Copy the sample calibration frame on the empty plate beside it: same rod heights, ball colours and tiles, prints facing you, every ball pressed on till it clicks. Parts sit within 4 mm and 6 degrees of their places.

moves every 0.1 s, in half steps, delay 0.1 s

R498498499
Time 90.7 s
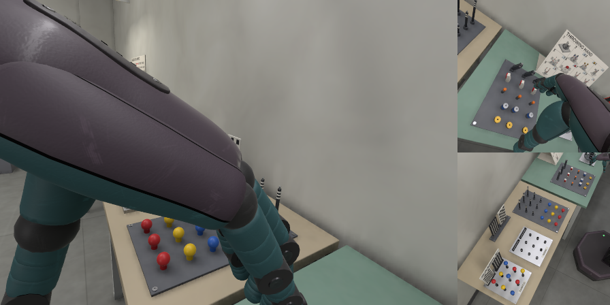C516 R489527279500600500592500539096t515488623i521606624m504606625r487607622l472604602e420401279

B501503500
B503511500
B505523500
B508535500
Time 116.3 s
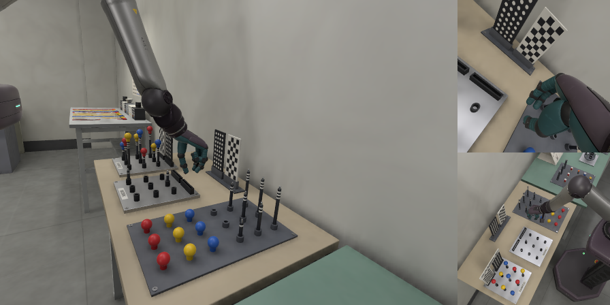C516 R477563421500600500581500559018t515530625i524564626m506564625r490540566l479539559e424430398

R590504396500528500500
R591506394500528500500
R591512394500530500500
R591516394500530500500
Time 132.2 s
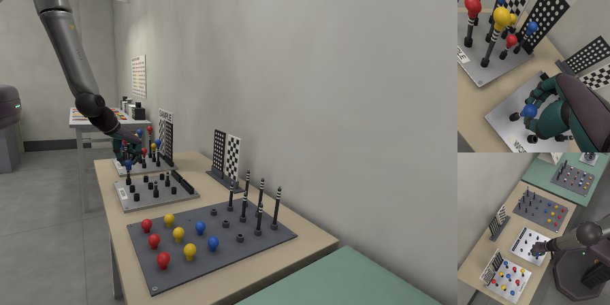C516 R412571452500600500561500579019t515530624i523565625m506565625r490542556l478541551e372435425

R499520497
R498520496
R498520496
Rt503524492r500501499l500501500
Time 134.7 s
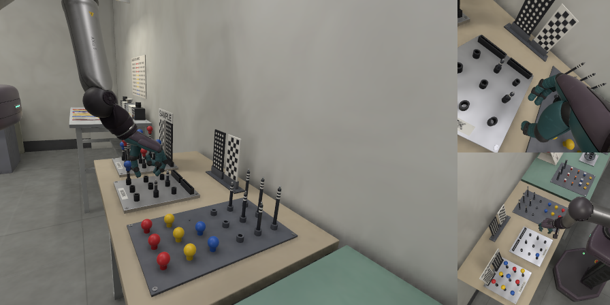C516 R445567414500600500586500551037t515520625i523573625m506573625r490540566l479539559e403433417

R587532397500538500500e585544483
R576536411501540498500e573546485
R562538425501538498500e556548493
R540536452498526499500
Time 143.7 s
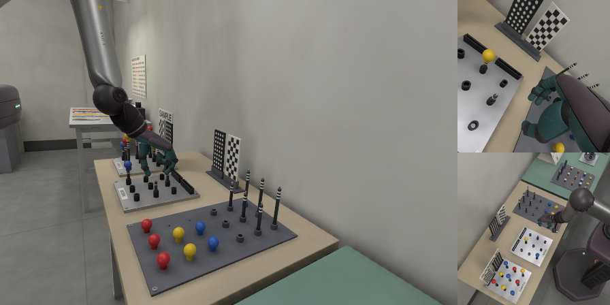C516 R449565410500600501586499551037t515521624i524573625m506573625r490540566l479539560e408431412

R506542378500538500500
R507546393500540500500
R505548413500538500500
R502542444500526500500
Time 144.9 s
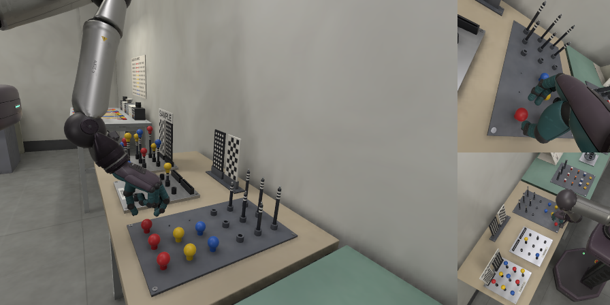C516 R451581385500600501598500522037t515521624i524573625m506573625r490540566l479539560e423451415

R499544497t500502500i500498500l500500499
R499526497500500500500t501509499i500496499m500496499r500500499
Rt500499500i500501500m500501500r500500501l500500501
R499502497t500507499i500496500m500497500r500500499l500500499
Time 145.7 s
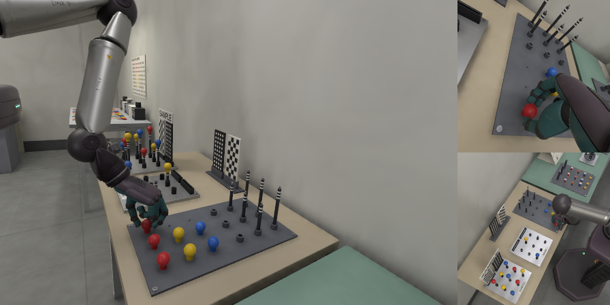C516 R451587385500600500598500521024t515528624i524567626m506567625r490540566l479539560e424458417

Ri500497500m500495500
Rt500506499i500498499m500498499l500500499
Rt502518496i499496498m499495498r500500497l500500498
Rt503527492i498491497m499491496l501500497
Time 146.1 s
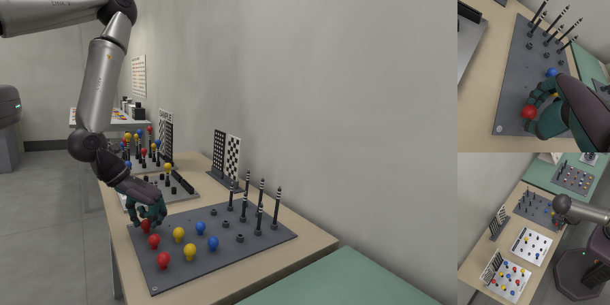C516 R451587385500600500598500521022t515528624i524565625m506565625r490540566l478539559e424458417

Rt503526490i498488496m499489495r500500497
Rt502525491i498486496m500487495r500500497l501501497
Rr500500497
Rr500500497l501500498
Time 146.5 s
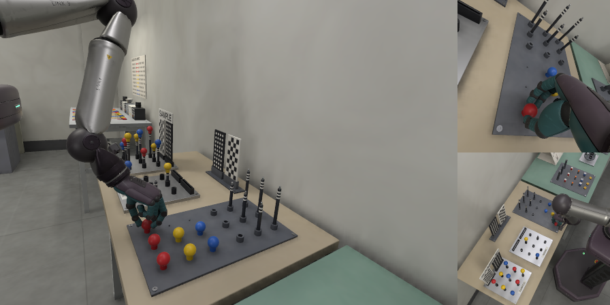C516 R451587385500600500598500521019t515530624i524565625m506565625r490540562l479540556e424458417

Rt502524491r500500497l500500498
hold
R498496499r500501497l500500498
R498480499
R498458503r500501498l500501498
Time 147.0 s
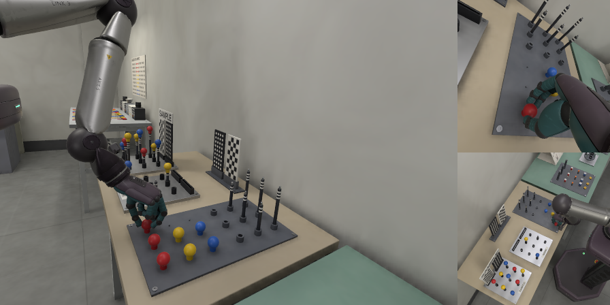C516 R451586385500600500598500521019t515530624i524565625m506565625r490541558l479540553e423457417

R496438526
R491426551
R486424581500496500500r499501499l500501499
R482428600500490500500
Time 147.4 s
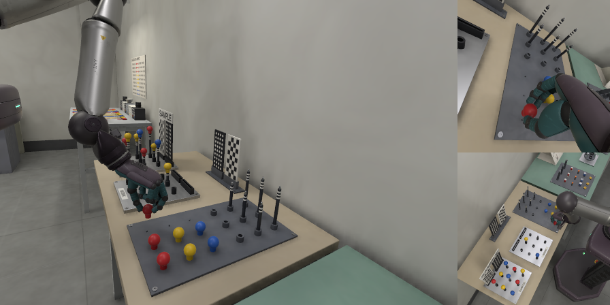C516 R450575393500600500598500522019t515530624i524565625m506565625r490541557l478541552e414443416

R479438612500486500500
R477446618500486500500e394436506
R478454621500486500500e396454510
R478462621500486500500
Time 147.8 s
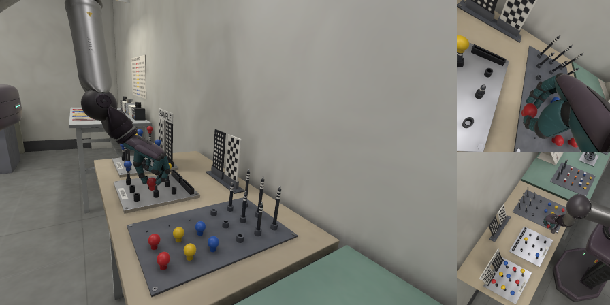C516 R446565413500600500596500529019t515530624i524565625m506565625r490542556l478542551e397430417

R480476610500484500500
R483492594500486500500
R489510559500490500500
R495518530
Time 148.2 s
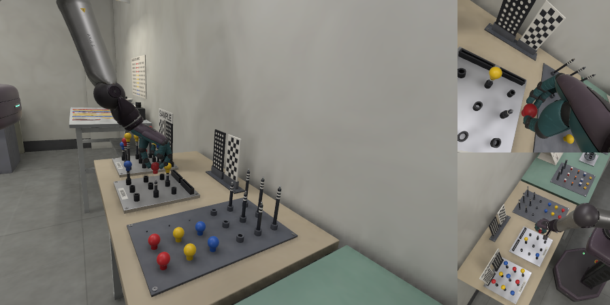C516 R443563430500600500593500537019t515530624i524565625m506565625r490542556l478542551e387429419

R497516508
hold
hold
hold
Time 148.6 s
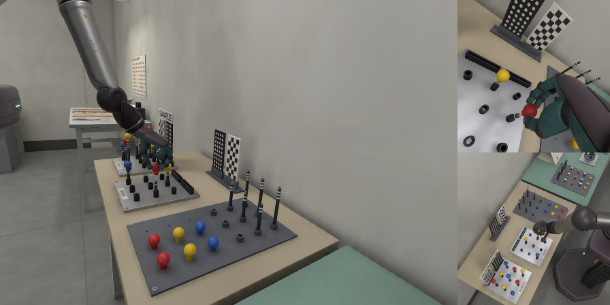C516 R443565431500600500593500538019t515530624i524565625m506565625r490542556l478542551e387432421

R498514499
R496526500
R496532500
R497526498
R499516497
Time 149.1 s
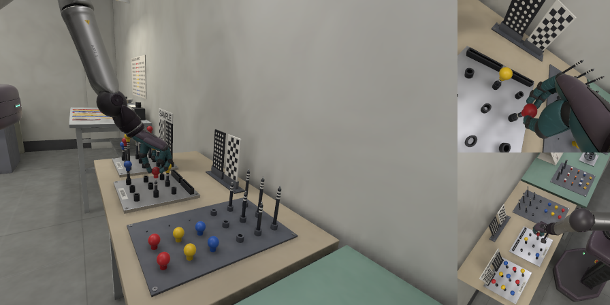C516 R443569432500600500593500538019t515530624i524565625m506565625r490542556l478542551e388436423

hold
hold
hold
R499506497
R499514497
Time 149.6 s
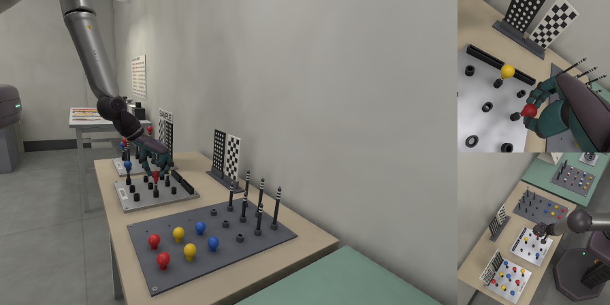C516 R443571432500600500593500538019t515530624i524565625m506565625r490542556l478542551e388437424

R499518497
R498522496
hold
hold
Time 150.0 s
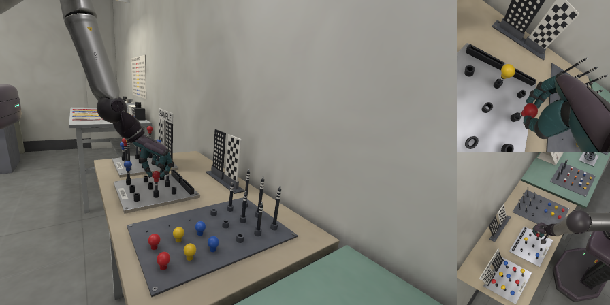C516 R443572432501600501593499537019t515530624i524564625m506565625r490542556l478542551e389438425

hold
R498506496t502519494i499490497m500491497r500501500
R498498496t501507498i499497499m500497499
R498496496t500499500i500501500m500501500r500499500
Rt500497500i500503500m500503500r500499500
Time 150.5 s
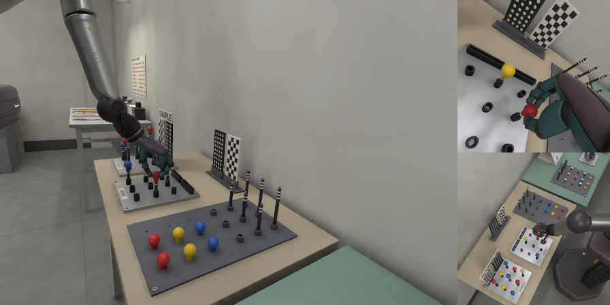C516 R443572432500600500593500538021t515529624i524565625m506565625r490543556l478542551e389438424

Rt500495500i500505500m500505500
R498494496t500492500i500508500m500508500r500500503l500499504
R499478497i499506500m500506500r500499504l500499503
R507458497t500504500i500495500m500496500r500499509l501498508
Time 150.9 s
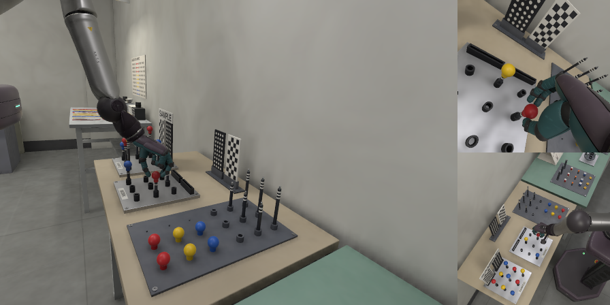C516 R443571432500600500593500538034t515523624i524571625m506572625r490541558l478541553e389437424

R534446491t500505500i500495500m500494500
R569444485i500495500m500495500
R602452477500504500500t500504500i500495500m500495500r500500502
R622460476500508500500m500496500
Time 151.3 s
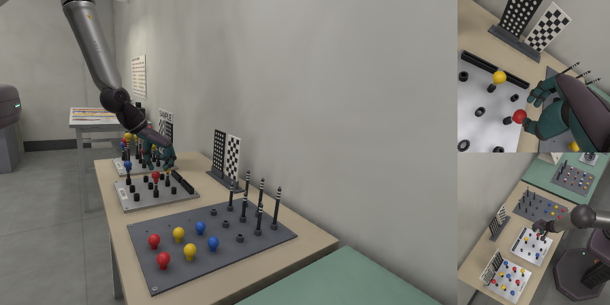C516 R450563430500600500593500538026t515526624i524567625m506568625r490540566l479539559e395429417

R630470474500510500500t500503500
R633478473500512500500i499498499
R633486473500512500500t501510497i499495498m500495498r500500498l500500498
R633492473501512498500t500502500i500499500m500499500r500500499l500499500
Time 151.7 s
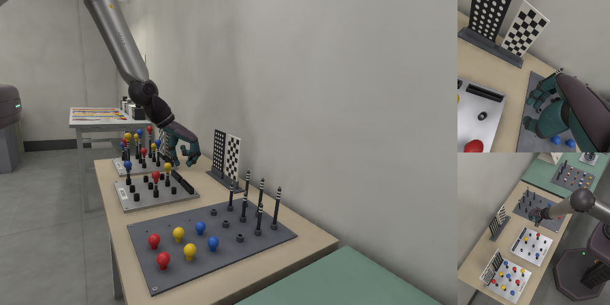C516 R472558426500600500595500532018t515530624i524562625m506564625r490540566l479539559e410428408

R634498472501512498500t500508498i500496499m500496498r500500498l500500498
R630504471501512498500t501511497i499495499m500494498r500500497l501500497
R616512474501512498500t499496501i500503501m500502501r500500501l500500501
R593520481500510500500
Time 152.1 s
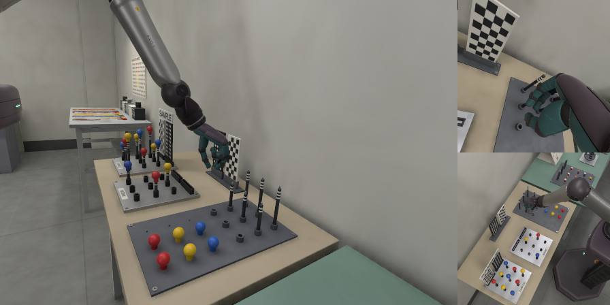C516 R495558422500600500597500525002t516540621i523557624m506558623r490540563l479539557e424433402

R560526488r500500502l500500502
R530524493501504498500r500500501l500500501
R510518495501502498500
hold
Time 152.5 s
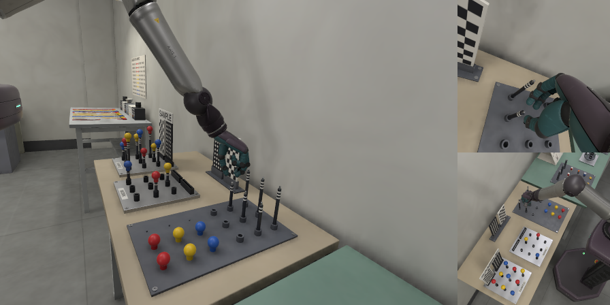C516 R505563420500600500598500521018t515530624i524563626m506563625r490540566l478539559e429439401

hold
hold
hold
R497532498
R497564498i500499500
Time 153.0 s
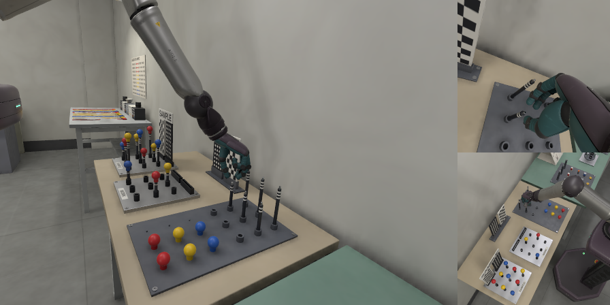C516 R505563420500600500598500521018t515530624i524563626m506563625r490540566l478539560e429440402

R497574498t501504499i500497499m500498499r500500499l501501499
R501556498t500502500i500498500m500498500r500500501l501500500
R499528497t501504499i500498499m500498499r500500499
R499512497t500504499i500498499m500498499r500500497l500500498
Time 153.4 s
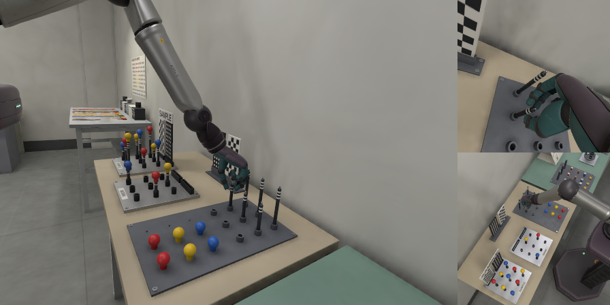C516 R505574420500600500598500521014t515532624i524561625m506562625r490540566l479539559e432448404

Rt500498500i501500500m500501500r500501500l500501500
Rt500501500i500499500m500499500r500501500
Rt500500501i500498501m500497501r500500502l500500502
Rt500502501i500496501
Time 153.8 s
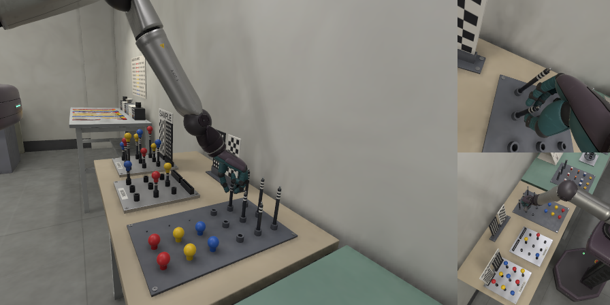C516 R505576420500600500598500521012t515533623i524560625m506561625r490541565l479540559e432449404

Rt500502501i500496501m500496501
Rt500504500i500494500m500495500
Rt500505500i500493499m500495500
Rt500505500m500495500
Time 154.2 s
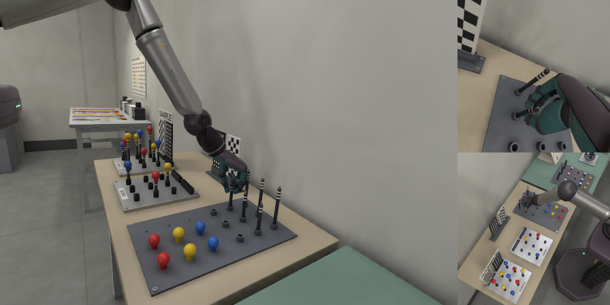C516 R505576420500600500598500521004t515536624i524555626m506556626r490540566l479539560e432449405

Rt500503499i499498499m500499499l500500499
Rt501507497i498498499m500498498r500500498l500500497
Rr500500497l501500497
Rt501508498i499495499m500495499
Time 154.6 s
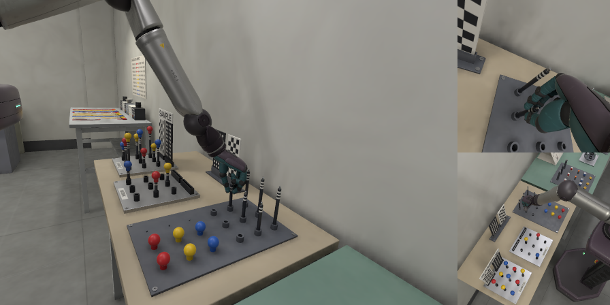C516 R505575420500600500598500521001t515538624i524554626m506555625r490540565l478539558e432449404

Rm500495499r500500497l501501497
hold
Rr500500497
Rr500500497l500500498
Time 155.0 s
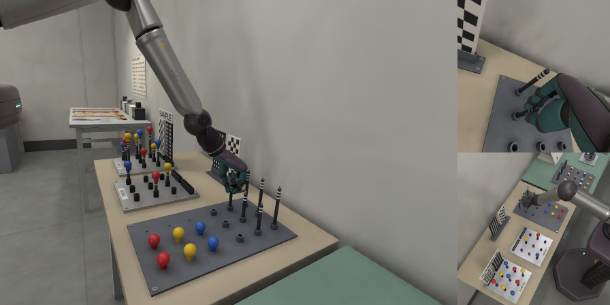C516 R505575420500600500598500521001t515537625i524552626m507554626r490540562l479540555e432449404

hold
R499496497t500507498r500501498l500501499
R498478496t500505498i499497499m499497498
R494458498r500501500l500500501
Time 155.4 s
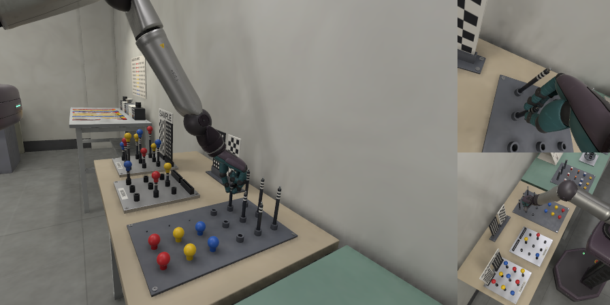C516 R505575420500600500598500521001t515537625i524552626m507554626r490541559l479541553e432448404

R476434508i499498499r500501501
R454424520500498500500t500504499m500498499r500500502l500499502
R424426534500490500500
R404434546500482500500r499500502
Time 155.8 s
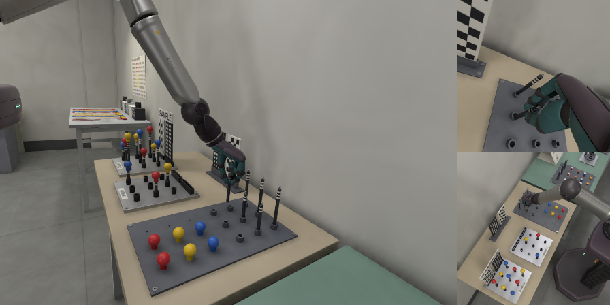C516 R501565422500600500598500522001t515537624i524553626m506554625r490541560l478540555e424438405

R391444552500474500500l501500501
R386450553499470502500t500503499r500500502
R383456554499470502500
R380460554499470502500l500500501
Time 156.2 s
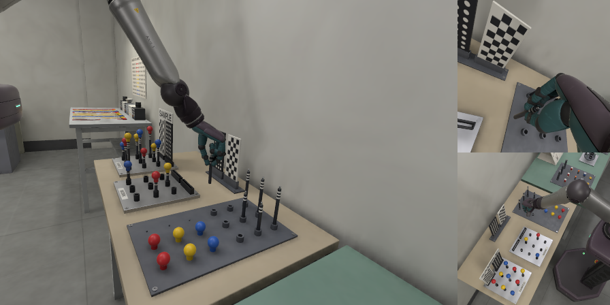C516 R483555431501600500593500536001t515537624i524553626m506554625r490541562l479540556e412427406

R380464554502472501500
R380468554502470501500
R380474554502470501500
R379478556500470500500
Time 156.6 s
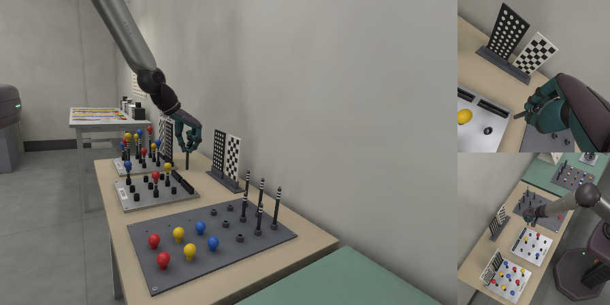C516 R462549441500600500586500551001t515537624i524552626m506554625r490541563l479540557e400420406

R378486558500472500500e419484515
R378492558500472500500e421490516
R379506556499470502500e429502522
R384520552499470502500e441512526
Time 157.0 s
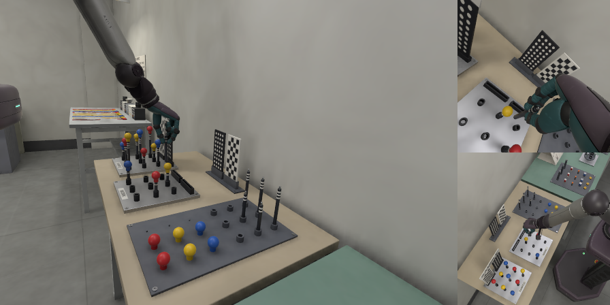C516 R442547452501600500576500565001t515537624i524552626m506554625r490541563l479540557e386418409

R404540543500470500500e470526533
R430552531502472501500e496534536
R462550516e510536533
R482540505502490501500
